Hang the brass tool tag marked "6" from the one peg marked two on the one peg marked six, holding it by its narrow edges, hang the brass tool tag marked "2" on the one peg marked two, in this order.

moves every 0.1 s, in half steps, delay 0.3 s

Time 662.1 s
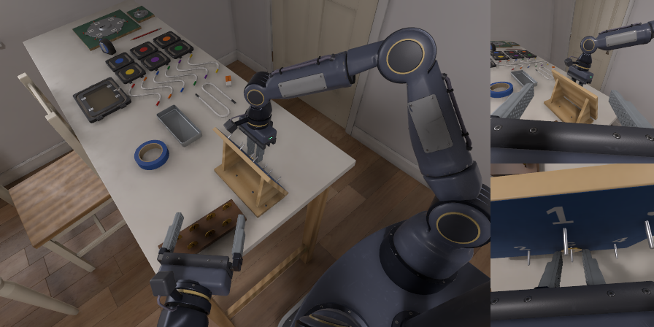C553 R490670384487598489438501579029e567582370 L471618309513509599599493487110e517559229

hold
R512492508 L503502500499502504500
R523484516 L503504503499506510496
R539474528 L505510507497510519500
R552468535500502503500 L505514510495514526492
R565466541497508506500 L503518511494518530500
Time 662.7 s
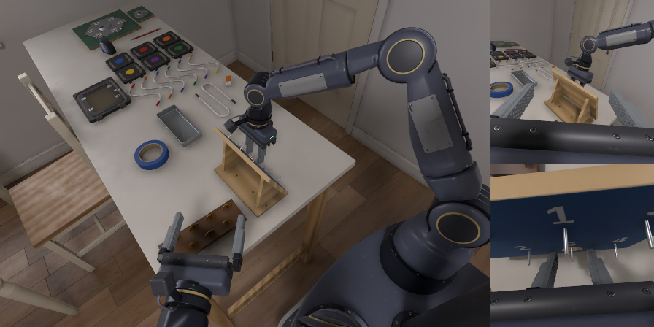C553 R490669384487598489438501579042e568582370 L471618309514509599599493487110e516559229

R576468548496514510500 L503522511494520533496
R578474548495520512500 L503522511493520534500
R581476548495524514500 L503522511492520536496
R580478543494524516500 L502522510493520534500
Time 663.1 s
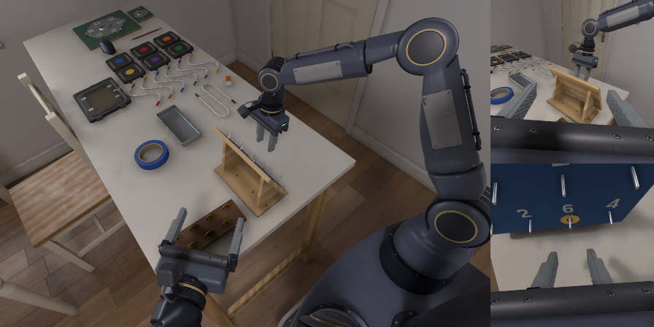C553 R500663391484598489440500580042e578578370 L471621311521515597597509477102e512559230

R581478548494526516500 L503524511493520534496
R581478548494526516500 L500522511493520534500
R580478546495524514500 L502522510493520534496
R580478546495524514500 L499522510493520534500
